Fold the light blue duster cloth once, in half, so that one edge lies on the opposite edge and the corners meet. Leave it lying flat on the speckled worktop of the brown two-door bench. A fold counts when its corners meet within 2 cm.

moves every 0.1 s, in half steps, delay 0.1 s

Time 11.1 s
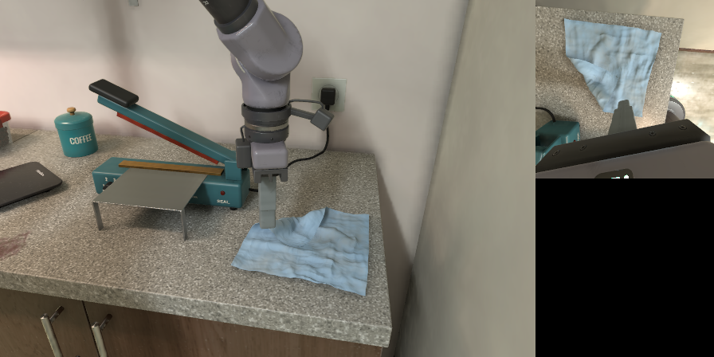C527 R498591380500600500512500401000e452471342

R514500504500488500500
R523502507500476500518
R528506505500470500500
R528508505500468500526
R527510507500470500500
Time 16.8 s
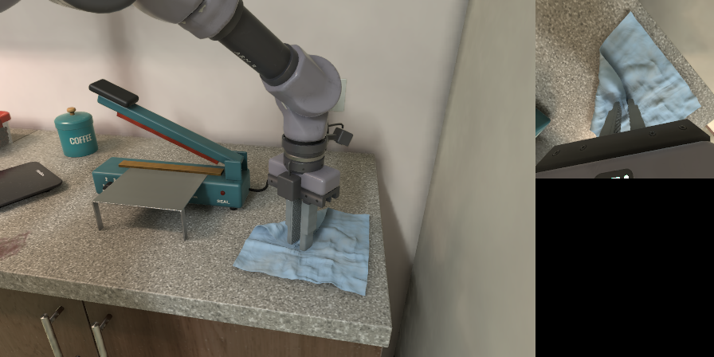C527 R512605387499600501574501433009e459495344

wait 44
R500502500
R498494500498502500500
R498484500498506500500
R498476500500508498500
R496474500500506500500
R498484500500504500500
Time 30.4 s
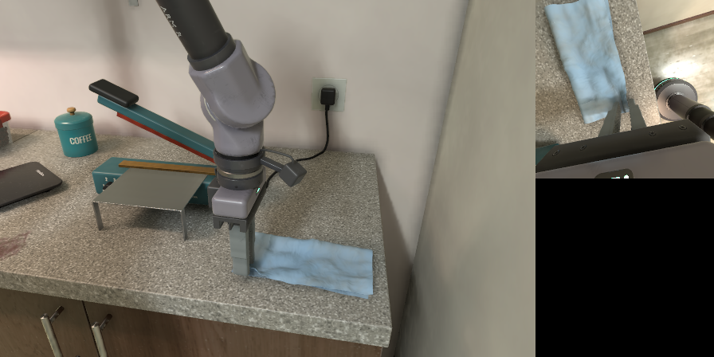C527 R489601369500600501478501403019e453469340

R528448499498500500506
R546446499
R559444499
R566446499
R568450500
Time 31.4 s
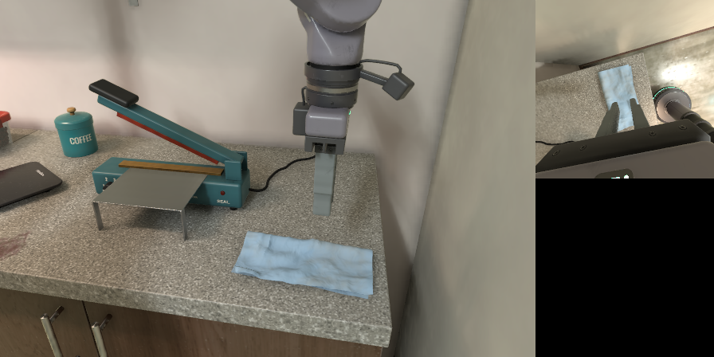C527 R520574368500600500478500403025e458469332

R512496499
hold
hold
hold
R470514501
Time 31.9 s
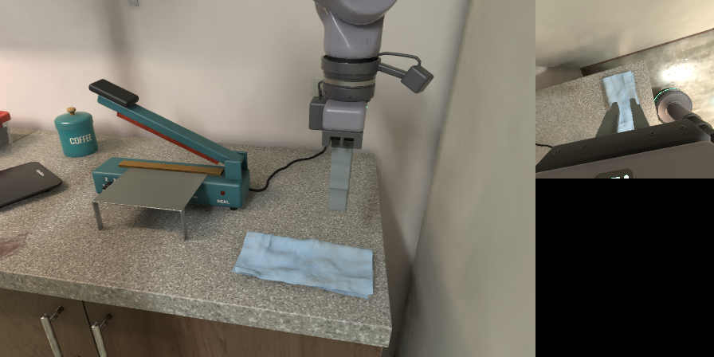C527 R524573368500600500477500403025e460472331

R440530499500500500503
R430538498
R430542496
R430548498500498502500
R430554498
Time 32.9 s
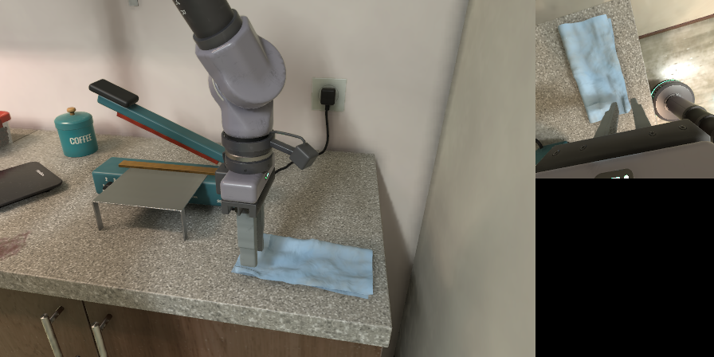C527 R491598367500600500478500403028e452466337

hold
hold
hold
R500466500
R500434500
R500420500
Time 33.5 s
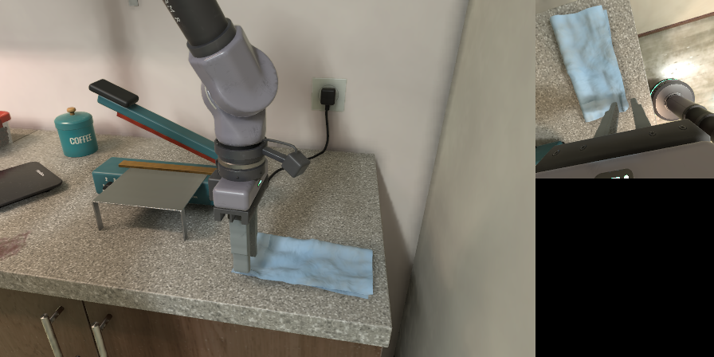C527 R490597367500600500478500403028e452465337

R500418500
R500414500
R500416500
R500448498
R502482500
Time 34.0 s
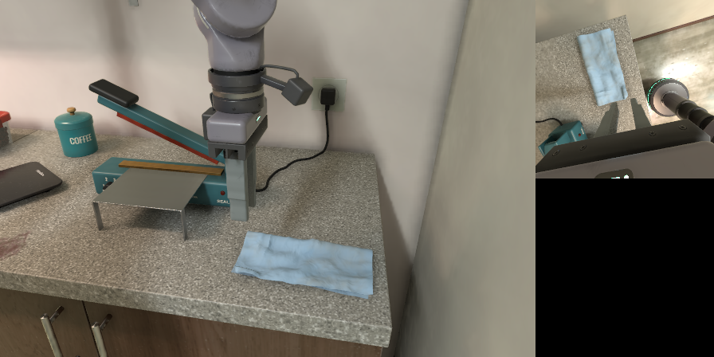C527 R490574367500600500478501403028e444451331

hold
hold
hold
hold
hold
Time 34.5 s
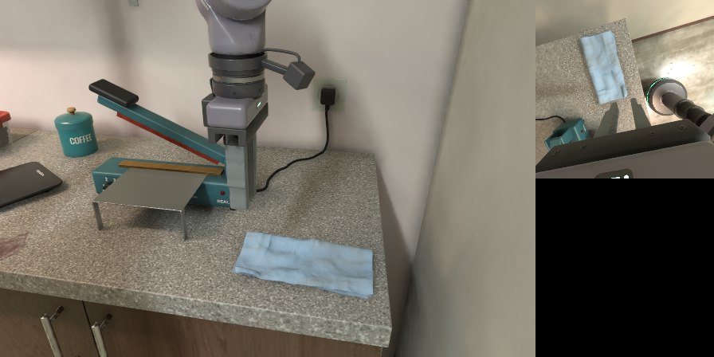C527 R490571367500600500478500402028e443450331

hold
hold
hold
hold
hold
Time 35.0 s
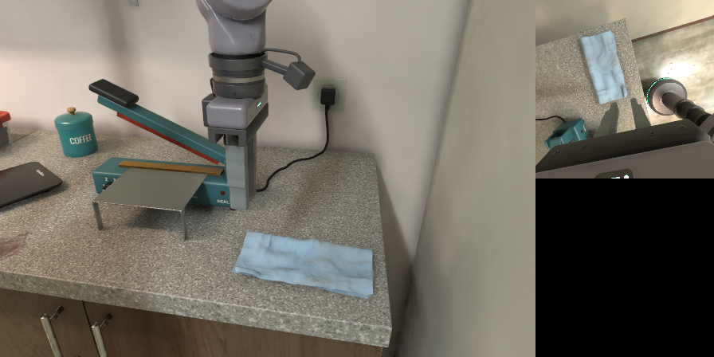C527 R490572367500600500478500403028e443450331

hold
hold
hold
hold
hold
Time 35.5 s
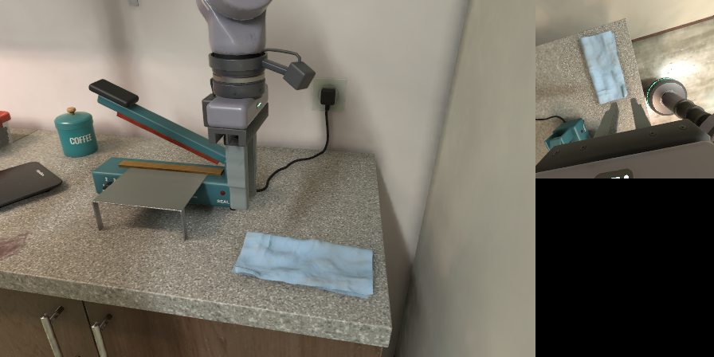C527 R490572367500600500478500403028e443450331

done
